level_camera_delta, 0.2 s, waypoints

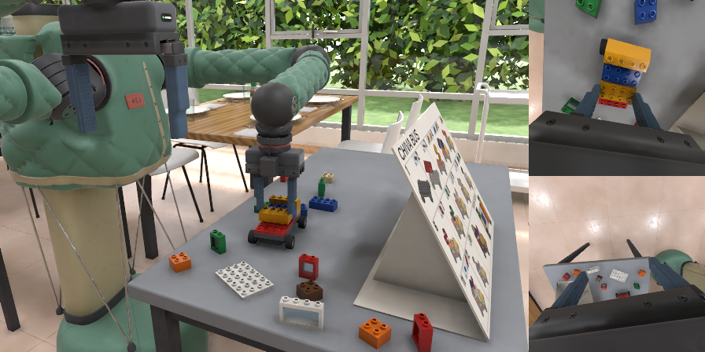R -148 89 449, 0 100 0, -95 0 33, 107. L 15 338 799, 0 100 0, 94 0 -33, 56. Base. Camera 1154, -1 32 95, 100 2 0

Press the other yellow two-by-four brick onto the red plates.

R500500500 L501502500500500500489 B500500500
